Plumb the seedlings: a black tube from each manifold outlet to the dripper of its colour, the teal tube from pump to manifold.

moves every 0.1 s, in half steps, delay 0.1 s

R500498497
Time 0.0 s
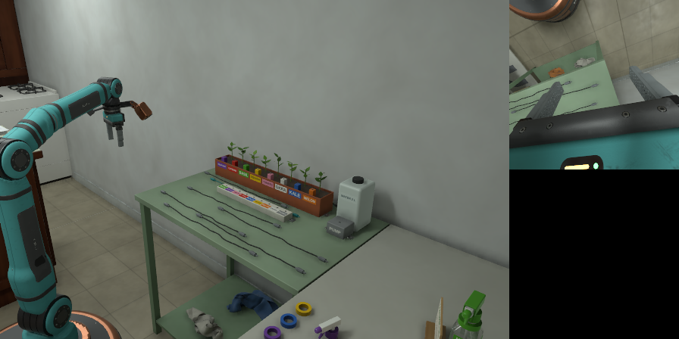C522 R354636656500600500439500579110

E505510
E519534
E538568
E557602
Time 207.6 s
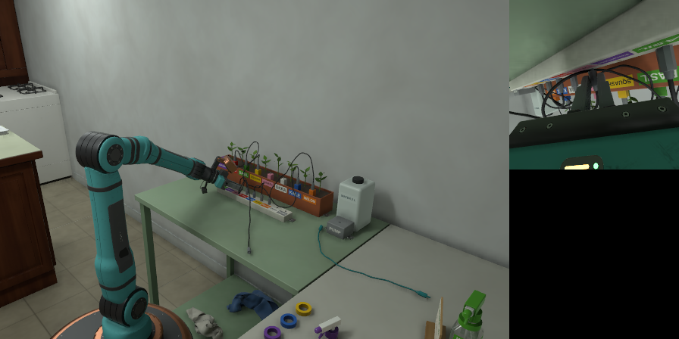C522 R487694669584548524473500596012

R504530499
hold
hold
R502512499498500506500
R501498498499500504500
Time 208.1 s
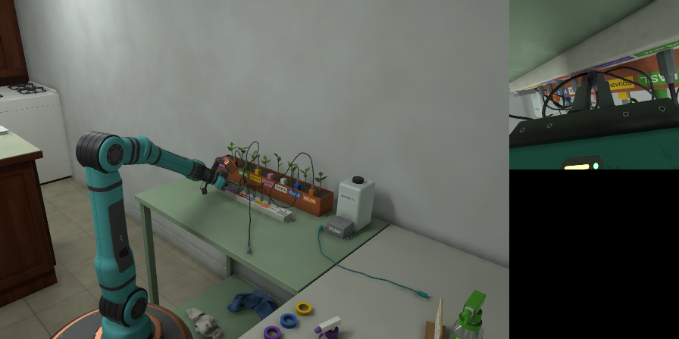C522 R487694669584548524472500596012

R501496498
R501496498499500502500
hold
hold
R499496498500500500512
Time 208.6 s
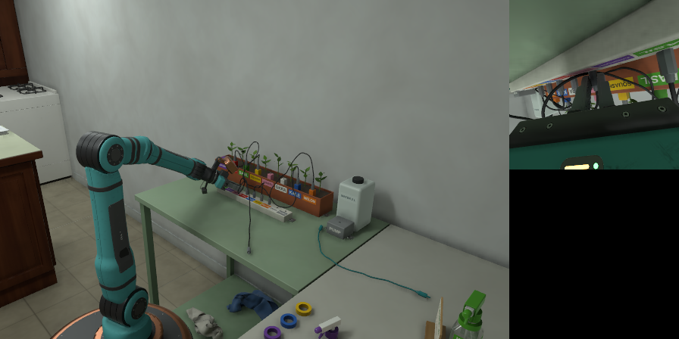C522 R487694669584550524472500596012

R497496497
R487488494
R470478489
R447460483501496504500
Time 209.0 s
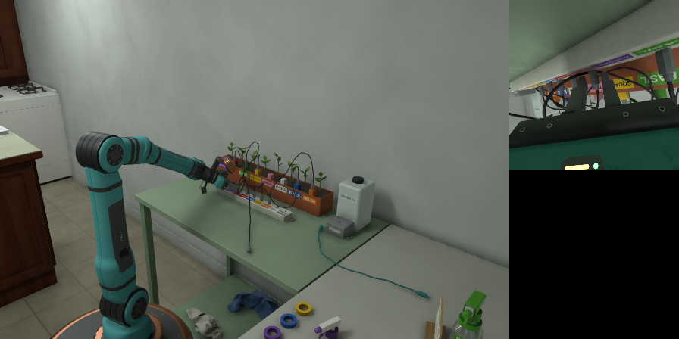C522 R486694669584550524472500596024

R425446478497488512500
R406430472494480521500
R393422466488472530500
R389418459485466535500
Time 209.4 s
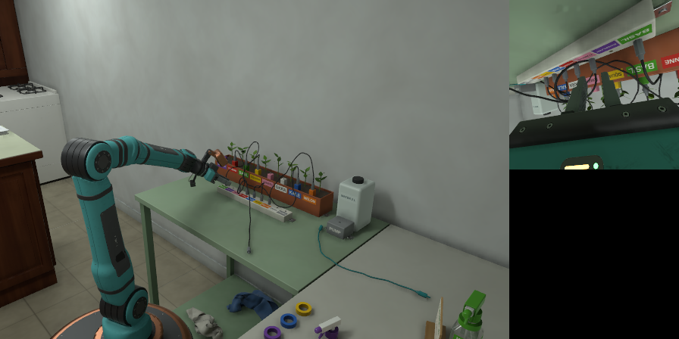C522 R472684665577557529465500594024

R398422448481462537500
R430438428478460538500
R466458404477462538500
R500476391475462536500
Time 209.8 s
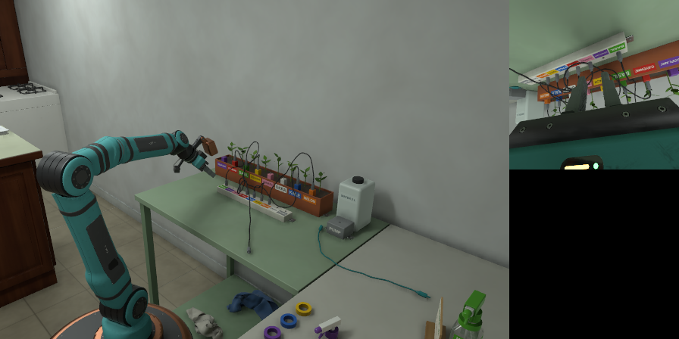C522 R456671654555576536444501583024

R518488390474462533500
R533496393471462530500
R541502391467460530500
R547506388464460529500
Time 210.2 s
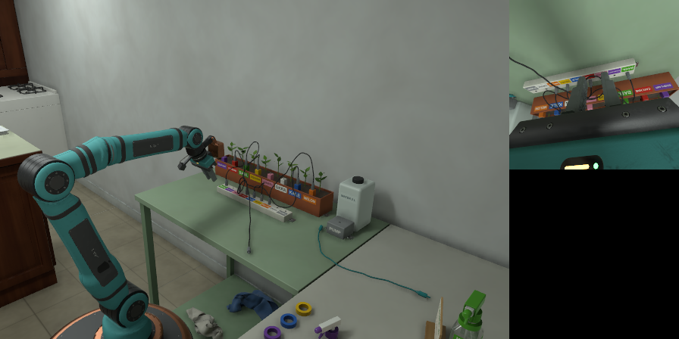C522 R459669635529590532426500567024

R553510387461458528500
R557512386456458525500
R561514385455458522500
R562516384453458519503
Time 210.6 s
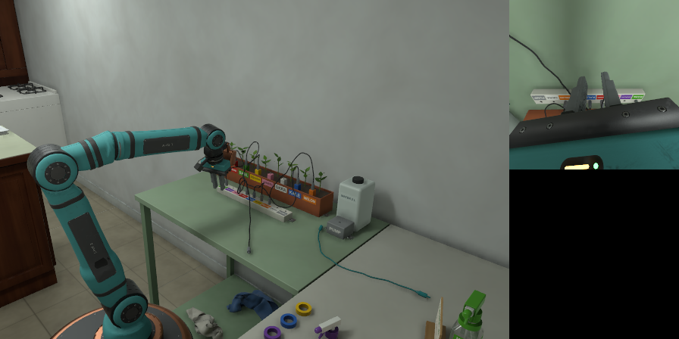C522 R468671615507599514411500545024

R564518382452458516500
R566518381451458512500
R570518380450460509500
R572520378452462507500
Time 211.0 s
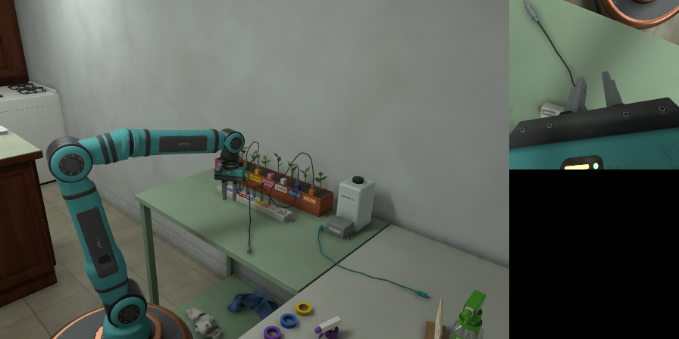C522 R480674594497599487402500520027

R574520376454462504500
R573520379458464501500
R569518390462470498500
R557516410470476496500
